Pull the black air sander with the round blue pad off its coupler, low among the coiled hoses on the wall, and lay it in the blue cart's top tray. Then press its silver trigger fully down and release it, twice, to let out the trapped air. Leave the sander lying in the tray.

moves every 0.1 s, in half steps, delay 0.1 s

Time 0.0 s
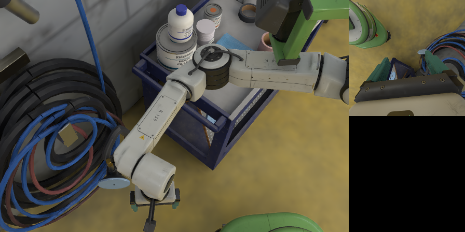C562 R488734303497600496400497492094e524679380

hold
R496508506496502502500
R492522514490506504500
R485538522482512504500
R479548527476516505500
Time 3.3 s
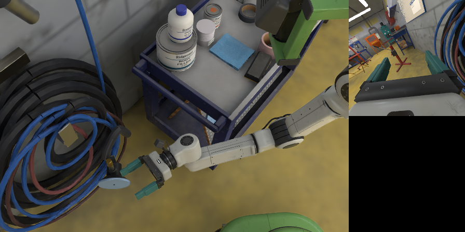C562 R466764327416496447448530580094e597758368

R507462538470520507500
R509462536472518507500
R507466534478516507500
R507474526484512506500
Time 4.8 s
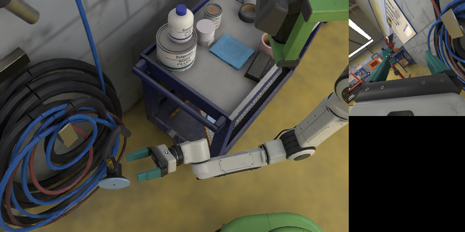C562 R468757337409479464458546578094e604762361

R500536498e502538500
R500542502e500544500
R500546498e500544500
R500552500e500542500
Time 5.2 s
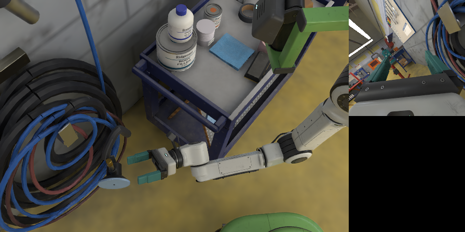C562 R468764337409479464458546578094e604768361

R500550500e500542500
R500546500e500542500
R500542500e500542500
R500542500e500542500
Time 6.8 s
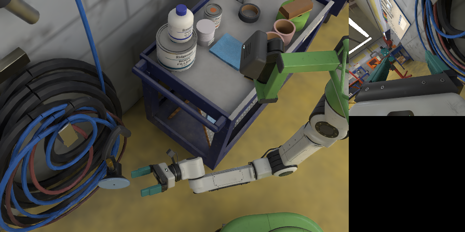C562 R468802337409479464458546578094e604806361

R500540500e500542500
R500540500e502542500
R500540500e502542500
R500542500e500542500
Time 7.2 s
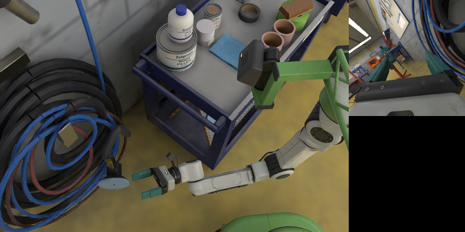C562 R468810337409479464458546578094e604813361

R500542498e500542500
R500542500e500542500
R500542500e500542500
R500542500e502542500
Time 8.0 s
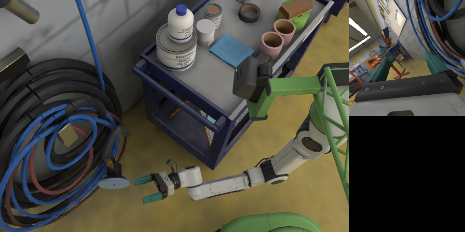C562 R468829337409479464458546578094e604832361

R500542502e500542500
R500542500e500542500
R500540500e500542500
R500542500e500542500
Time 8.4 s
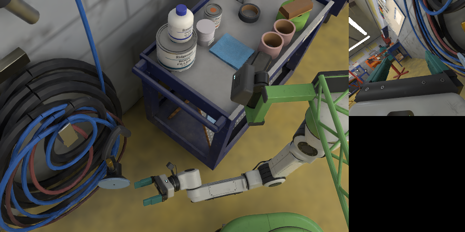C562 R468838337409479464458546578094e604841361

R500542500e500542500
R500542500e502542500
R500540500e502542500
R500538500e502542500
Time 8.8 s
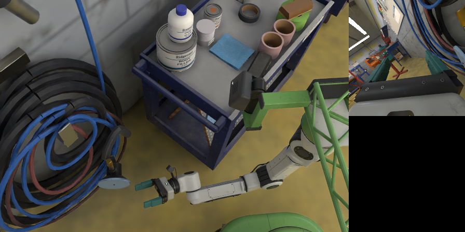C562 R468845337409479464458546578094e604848361

R500534500e502542500
R500528500e502540498
R500520498e502530498
R500512498e502516500
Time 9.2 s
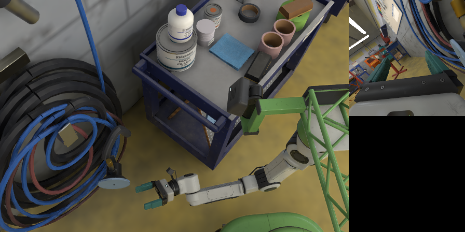C562 R468853337409479464458546578094e604858361

R500506502
hold
hold
hold
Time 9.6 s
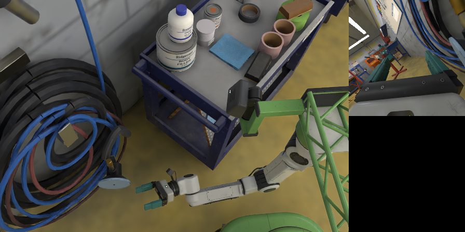C562 R468854337409479464458546578094e604859361

hold
R498500510498504498500
R491502530492508494500
R485504556484514488500
R478506579478520483500
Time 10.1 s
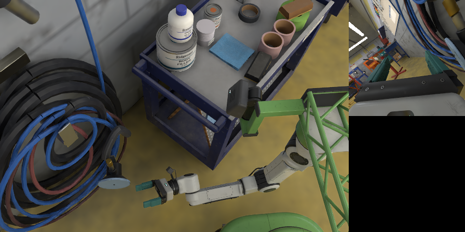C562 R466855343407481470465552577094e604859361

R477512597471526477500
R481520608465526473500
R489530610459524469500
R497536608455522467500
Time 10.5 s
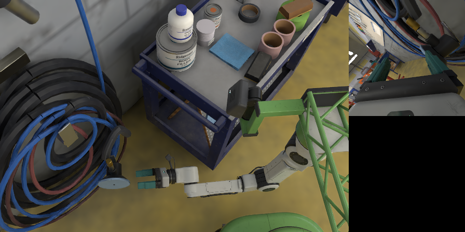C562 R462859364401494490489575566094e604859362

R506538594451520465500
R514538574451512465500
R519536553451506469500
R521530533453500471500
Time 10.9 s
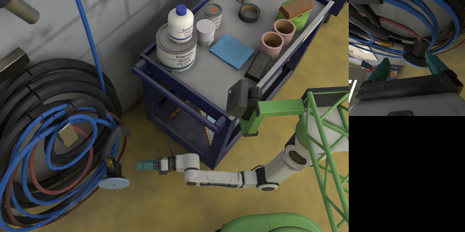C562 R465867381401516498514592535094e605859363

R522520515457496475500
R522510503462492481500
R520504495468490485500
R516500492476490487500
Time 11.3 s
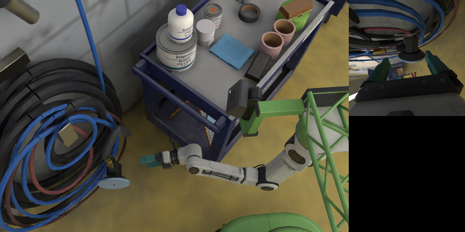C562 R469869382405528487527596509094e606859363

R512498492484492492500
R506496494492496496500
hold
hold
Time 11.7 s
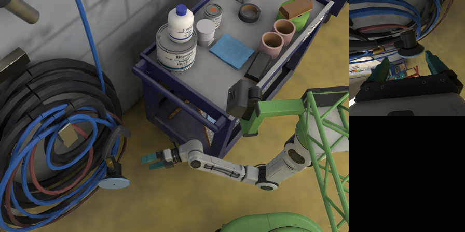C562 R471869381407531481531595503094e606859364

R500500500
hold
R496504504
R490510512502500498500
R484518518504500496500
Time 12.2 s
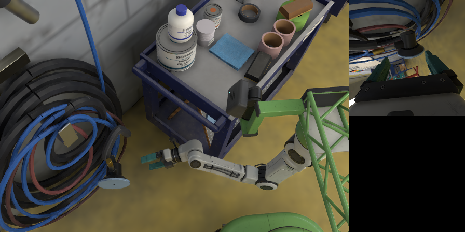C562 R470870381407531481531595503094e606859364

R477522521504500494500
R469522525504500494500e467494519
R463520525504500494500e460492517
R457518519e454490513
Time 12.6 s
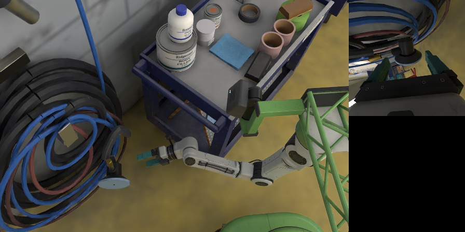C562 R464875387408536482535593507094e598858369

R454514517502500496500e450488511
R454512507500500496500e450488505
R454508499498502496500e452488501
R458506493496502496500e456488495
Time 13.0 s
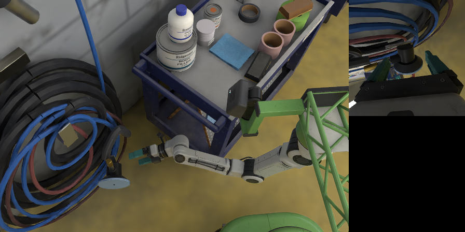C562 R454877389409538482537593506094e588855370

R464504489496500498500e462488491
R472504487496500498500e470490491
R480502489e480494493
R490500494498500500500e490496496
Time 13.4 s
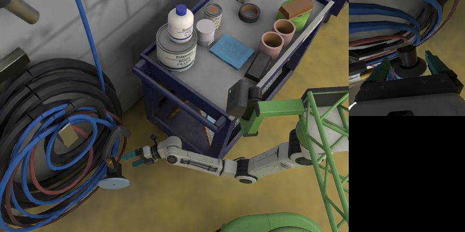C562 R448878386410539481539592504094e581853369

hold
R500500498
hold
hold
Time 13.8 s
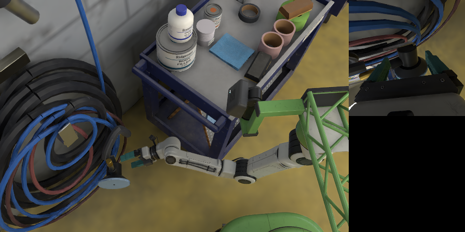C562 R448878386410538481539592503094e581853369

R482506498
R462514493
R448522489
R446524487
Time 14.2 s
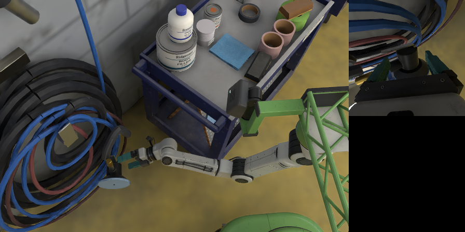C562 R441881385410538481538592503094e575850369

R450520489
R458516491
R466514493
R470512493
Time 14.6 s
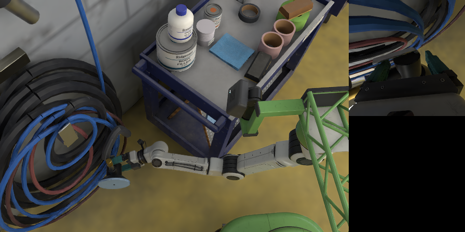C562 R432885383410538481538592503094e565844371

R476510495
R484506496
R494504498
hold
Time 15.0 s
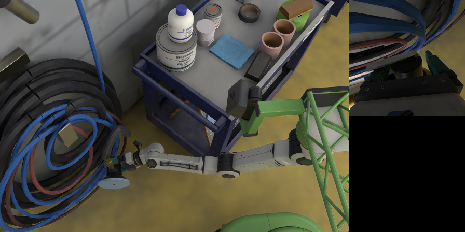C562 R428887382410538481539592503094e561842371

hold
R500498500500500500460
R500500500500500500460
R500500500500500500460
hold
R500498500500500500460
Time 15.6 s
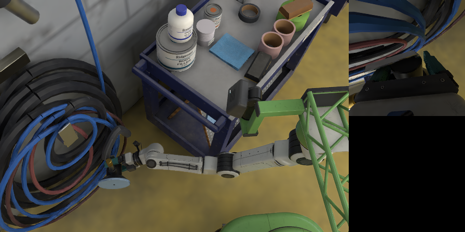C562 R428887382410538481539592503076e561841371

R500498500500500500460
R500500500500500500490
R500500500500500500490
R500500500500500500490
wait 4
R500506500
R500512500
R500520500
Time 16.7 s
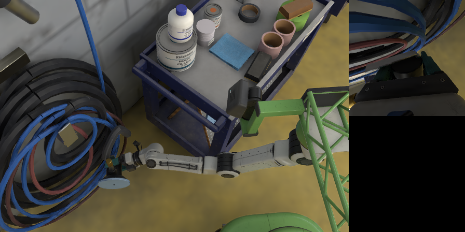C562 R428887382410538481539592503072e560841371

R502530500
R508542502
R522552505
R538508509
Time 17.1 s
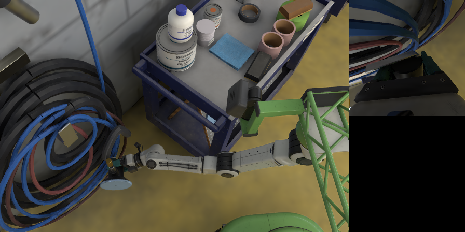C562 R430894382410539482539592505072e561842372

R566488516498500500500
R588478512506502498500
R592458506514506500500
R580442500520508499500
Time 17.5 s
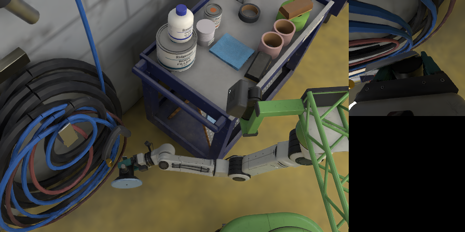C562 R447891384410541485540591510072e580852369

R560436496524508499500
R542440493522508501500
R532450493514506500500
R516468496506504500500
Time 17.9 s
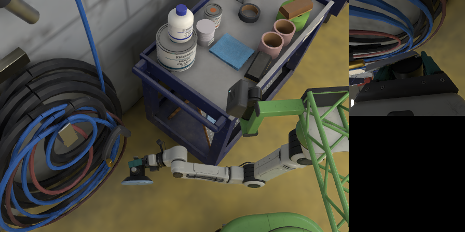C562 R457881383410544495542588522072e590856365

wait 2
R500494500
hold
R500492500
R500488500
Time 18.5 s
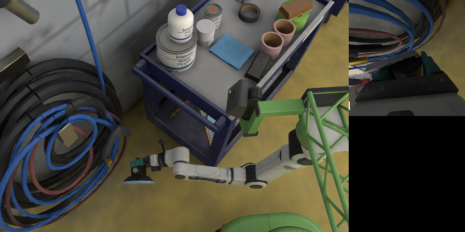C562 R458879383410544497543587523072e592856364

R500482500e500488494
R502476500e500478494
R500470498e502470498
R502466500e502466500
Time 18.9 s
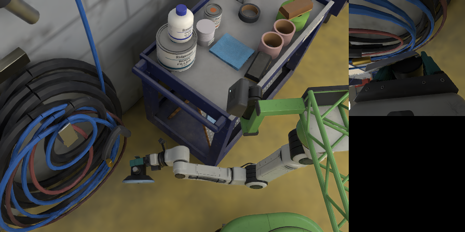C562 R458875383410544497542587523072e592853364

R500458500e502460500
R500450498496500502500e502458500
R500446500e500458500
R502446500e500458500
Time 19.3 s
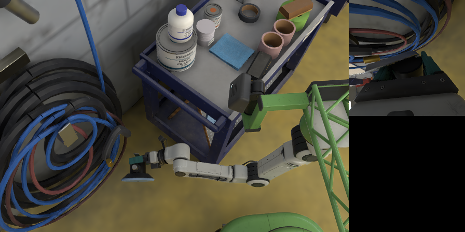C562 R458867383410544497542588523072e592844364

R502450500496500500500e500458502
R500450498e500458502
R500452500e500458500
R500452500e500458500
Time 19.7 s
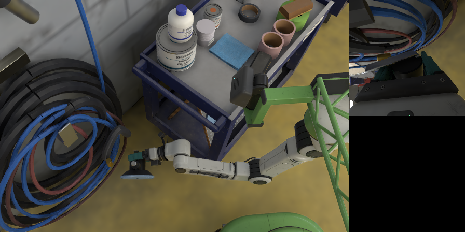C562 R458857383410544497542588523072e592835364

R502456498e502458500
R502456500e502458500
R500454500e500458500
R500454500e500458500
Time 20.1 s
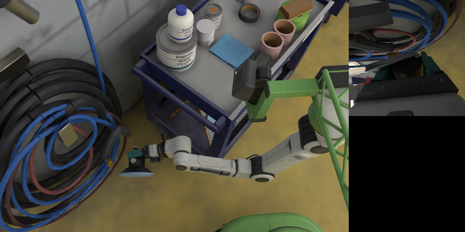C562 R458848383410544497542588523072e592826364

R500454498e500458500
R502452498e502458500
R502452498e502458502
R500454500e502458502
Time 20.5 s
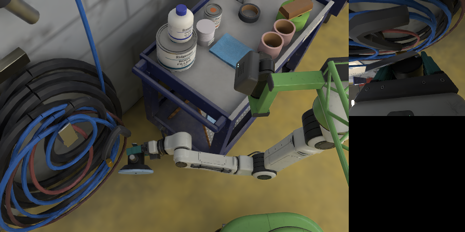C562 R458839383410544497542588523072e592818364

R500456502e500458500
R500456498e500458500
R502454498e502458500
R502452500e502458500
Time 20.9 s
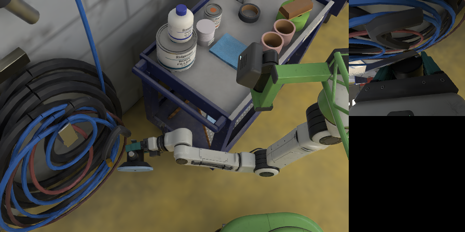C562 R458831383410544497542588523072e592811364

R500452500e500458500
R500454500e500458500
R502454500e500458500
R502454498e502458500
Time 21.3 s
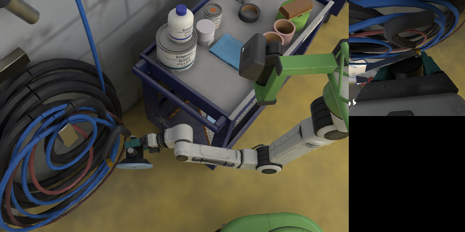C562 R458821383410544497542588523072e592800364

R500452498e500458500
R500454500e500458502
R500456500e500458502
R502454500e502458500
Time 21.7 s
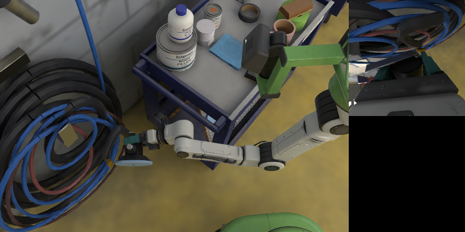C562 R458813383410544497542588523072e592791364

R502454498e502458500
R502454500e500458500
R500456500e500458500
R500454500e500458500
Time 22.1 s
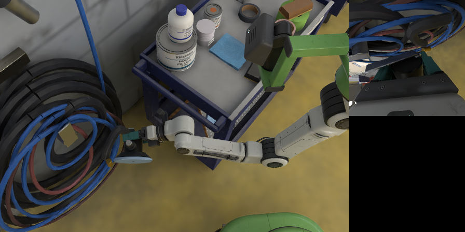C562 R458805383410544497542588523072e592784364

R500452498e500458500
R502454500e502458500
R502452498e502458500
R502454500e502458502
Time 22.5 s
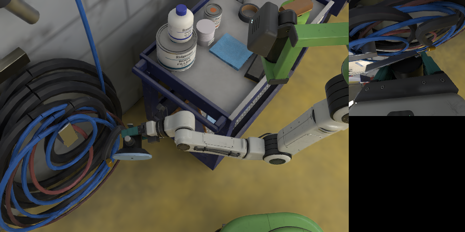C562 R458795383410544497542588523072e592773364

R500454498e500458502
R500454500e500458500
R500454500e500458500
R502456500e500458500
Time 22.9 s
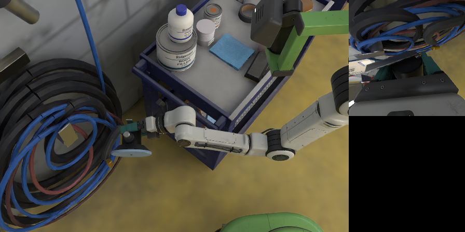C562 R458786383410544497542588523072e592764364

R502464500e502458500
R502470498e502464500
R500478498e500476500
R500484500e500488500
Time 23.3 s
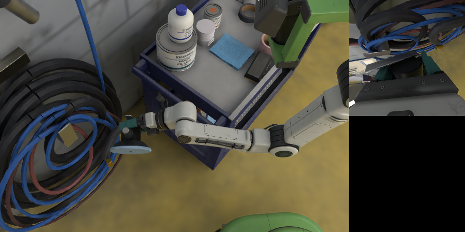C562 R458780383410544497542588522072e592757364

hold
hold
hold
hold
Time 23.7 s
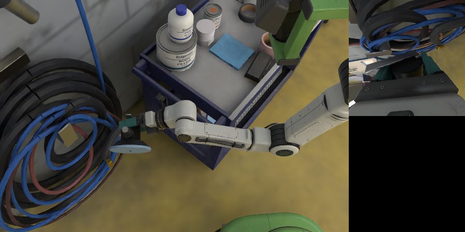C562 R458779383410544497542588523072e592757364

R510480506504498500500
R520466517510494500500
R529452531518492500500
R535446541524490501500
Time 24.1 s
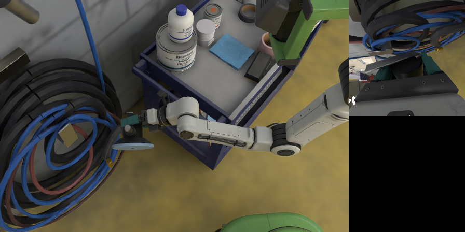C562 R460775385410544497542586529072e593757364

R545442547530490501500
R553444553532492501500
R558450560534496501500
R562456564534500501500
